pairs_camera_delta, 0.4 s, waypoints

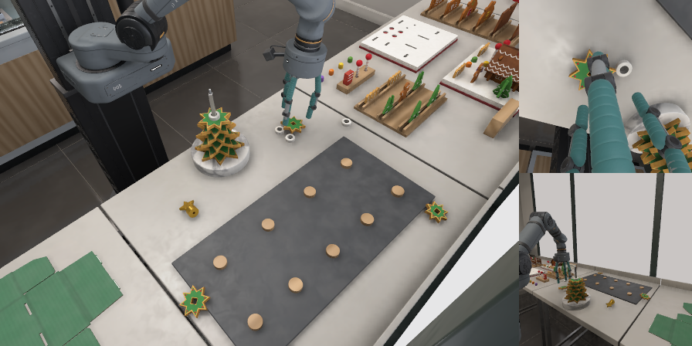R 95 -169 992, -10 69 72, 49 66 -57, 75. Base. Camera 725, -3 -64 -77

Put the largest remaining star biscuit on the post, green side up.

position x=-5 y=+32 z=+33 rotation rx=+1.1 ry=-0.4 rz=+0.9 | base forward=+0 left=+0 turn_left=+0.0
